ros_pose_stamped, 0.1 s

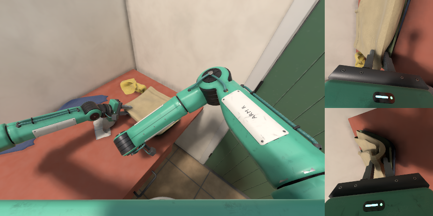R 507 52 881, 71 -40 -58, -45 38 -81, 25. L 628 195 881, 53 -62 -58, -45 37 -81, 26. Base. Head 0 48. Camera 134 2 1451, 67 0 -75, 0 -100 0
right_pose: {position: {x: 0.5067, y: 0.0516, z: 0.8812}, orientation: {x: -0.405, y: 0.791, z: -0.384, w: 0.251}}
right_gripper: {position: 0.0255}
left_pose: {position: {x: 0.6280, y: 0.1948, z: 0.8805}, orientation: {x: -0.350, y: 0.816, z: -0.439, w: 0.139}}
left_gripper: {position: 0.0256}
base: {forward: 0.0000, left: 0.0000, turn_left: 0.000}
head: {pan: -0.001, tilt: 0.839}

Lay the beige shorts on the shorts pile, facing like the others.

right_pose: {position: {x: 0.4960, y: 0.0588, z: 0.8888}, orientation: {x: -0.405, y: 0.791, z: -0.383, w: 0.250}}
left_pose: {position: {x: 0.6207, y: 0.2033, z: 0.8893}, orientation: {x: -0.350, y: 0.816, z: -0.439, w: 0.140}}
base: {forward: 0.0001, left: -0.0001, turn_left: -0.001}
head: {pan: -0.003, tilt: 0.839}
